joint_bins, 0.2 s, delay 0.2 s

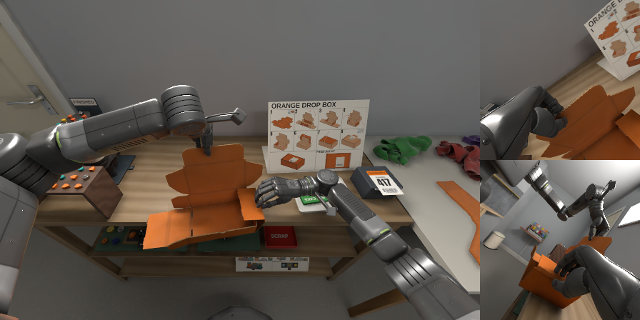R joints 36 30 -39 72 128 -78 -92, 433 -73 877, -11 73 -68, -11 67 74, 12, tips 15 34 125, 21 61 125, 4 61 126, -12 61 121, -27 63 109. L joints 89 33 -78 109 52 -92 75, 508 96 1049, 4 1 -100, -100 -7 -4, 0, tips 16 -38 124, 21 -50 126, 4 -49 125, -12 -48 121, -27 -87 110. Torso joints 312. Base. Head 0 42. Camera 89 0 1408, 72 0 -69, 0 -100 0

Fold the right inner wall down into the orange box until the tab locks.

132 130 120 134 124 136 135 33 128 128 128 128 128 128 128 128 128 128 128 128 128 128 128 128 128 128 128 128 128 128 0 128 128 128 128 128 128 128 128 128 128 128 128 128 128 128 128 128 128 128 128 128
